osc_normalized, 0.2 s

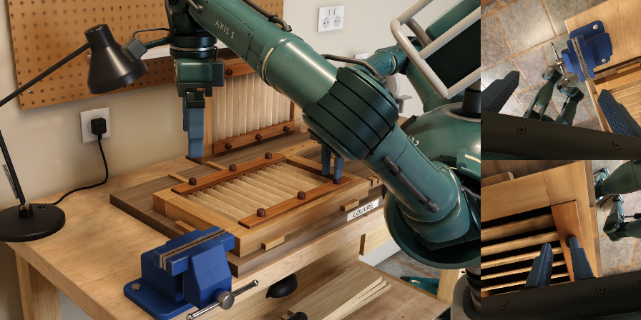R 310 -217 107, -1 1 -100, -91 42 1, 24. L 419 318 347, 1 0 -100, 50 -87 0, 110. Base. Camera 61 1058 621, 33 -87 -36, -93 -36 2

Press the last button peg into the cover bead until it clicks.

[0.003, 0.004, 0.092, -0.004, -0.003, 0.001, 0.43, 0.000, 0.000, 0.000, 0.000, 0.000, 0.000, -1.00, 0.000, 0.000, 0.000]
